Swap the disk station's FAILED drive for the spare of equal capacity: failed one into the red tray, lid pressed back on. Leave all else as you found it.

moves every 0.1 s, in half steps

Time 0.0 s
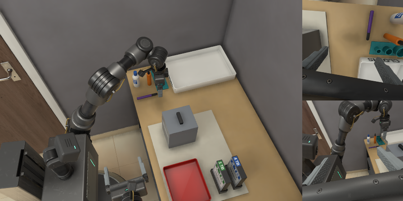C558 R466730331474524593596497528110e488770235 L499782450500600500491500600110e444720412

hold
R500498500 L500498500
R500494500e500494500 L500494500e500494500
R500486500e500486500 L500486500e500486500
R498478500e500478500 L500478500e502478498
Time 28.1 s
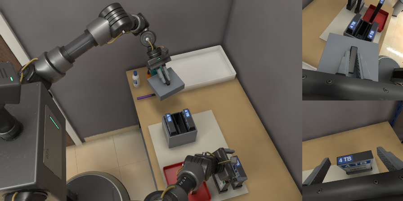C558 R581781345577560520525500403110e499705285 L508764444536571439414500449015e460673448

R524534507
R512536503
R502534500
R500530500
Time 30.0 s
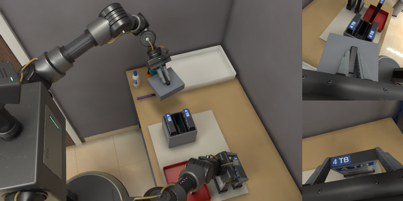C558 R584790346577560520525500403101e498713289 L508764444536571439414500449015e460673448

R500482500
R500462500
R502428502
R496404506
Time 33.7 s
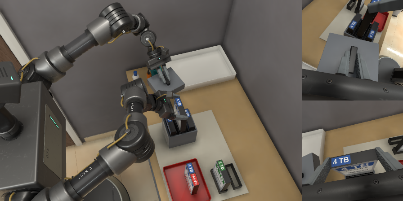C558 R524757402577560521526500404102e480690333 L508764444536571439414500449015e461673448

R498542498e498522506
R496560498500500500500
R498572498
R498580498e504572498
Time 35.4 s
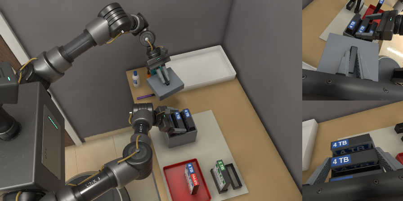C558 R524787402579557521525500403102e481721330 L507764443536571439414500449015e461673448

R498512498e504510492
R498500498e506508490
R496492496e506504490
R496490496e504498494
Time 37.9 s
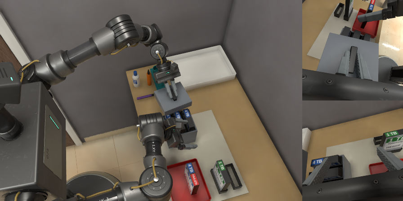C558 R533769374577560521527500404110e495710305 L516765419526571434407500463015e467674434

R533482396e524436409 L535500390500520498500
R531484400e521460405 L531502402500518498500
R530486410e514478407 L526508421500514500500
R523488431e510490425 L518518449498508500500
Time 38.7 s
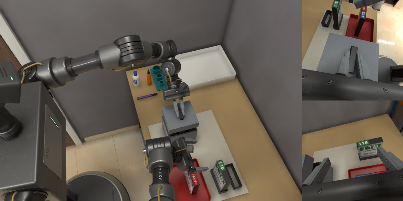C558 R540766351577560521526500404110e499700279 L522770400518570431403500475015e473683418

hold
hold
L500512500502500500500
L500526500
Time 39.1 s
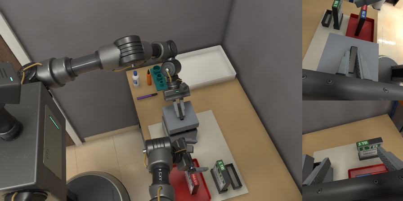C558 R540765351577560521526500404110e499700279 L523771399518571432403500475015e473683418

L498540500
L500544500
L500542500
L500536500
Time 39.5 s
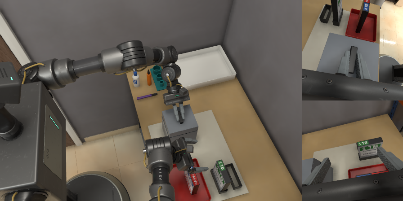C558 R540766351577560521526500404110e499700279 L523779399518571432403500475015e474690419

L498526500
L498522500
L500528500
L500534500
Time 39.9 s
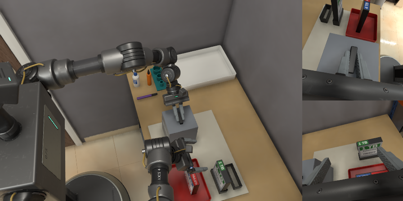C558 R539765351577560521526500404110e499700280 L522780400519570431403501475015e475692420

hold
hold
hold
L500524500
L500514500
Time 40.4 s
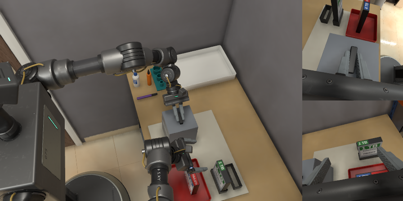C558 R539765350577560521526500404110e499700280 L522780400519570431403501475015e475693420

L500504500
L500496500
L500494500
hold
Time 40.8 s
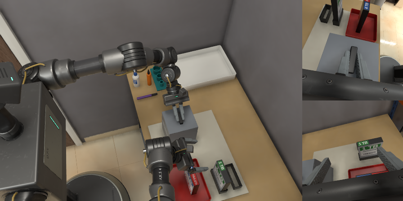C558 R540766351577560521526500404110e499700279 L522780400518570431403500475015e475692419

hold
L500496500
L500498500502500500531
hold
hold
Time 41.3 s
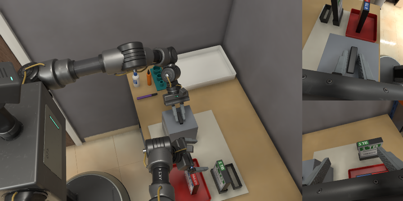C558 R540765351577560521526500404110e499700280 L523780400518570431403500475024e475692419

hold
hold
hold
R500500500 L498498500
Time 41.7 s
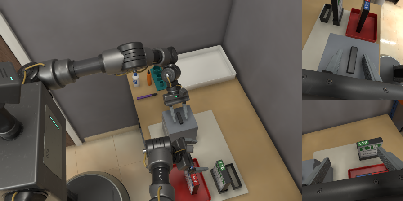C558 R540765351577560521526500404110e499700279 L523780400518570431403501475046e475691419

L498486498
L498472500
L498454506
L493444516502498500500
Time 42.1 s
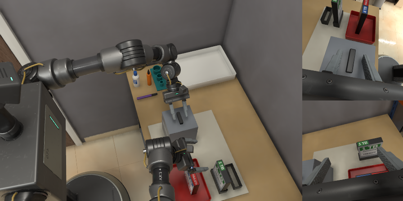C558 R540766351577560521526500404110e499700279 L522773400518571432403501475046e474688418

L484444537502492500500e489446515
L473456557500488500500e482446535
L466464578498486500500e477452555
L462470586500486500500e473456561
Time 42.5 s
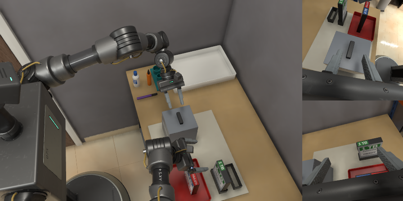C558 R540765351577560521526500404110e499700279 L517765412524571433406501467046e471677424

L464472586500486500500e473462557
L468476576500486502500e471466555
L475478557500490502500e472470547
L482486539500494500500e480480535
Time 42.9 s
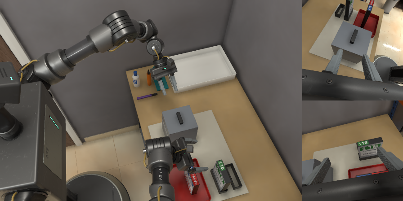C558 R540766351577560521526500404110e499700279 L512760426529571436409500459046e466670434

L491494520e489490517
L498498508500498500500
hold
hold
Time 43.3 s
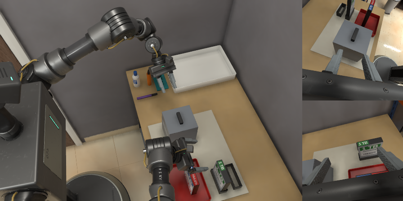C558 R540766351577560521526500404110e499700279 L511760428530571436409500458046e464669437

hold
hold
hold
hold
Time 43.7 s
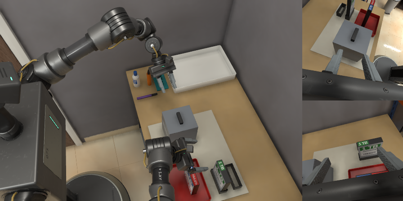C558 R540765351577560521526500404110e499700279 L511760428530571436409500458046e464669437

hold
hold
hold
hold
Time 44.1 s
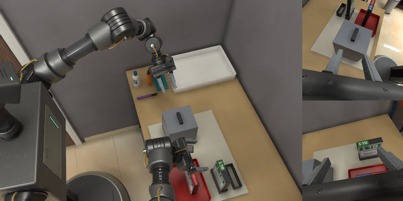C558 R540766351577560521526500404110e499700279 L511760428530571436409500458046e464669437

done
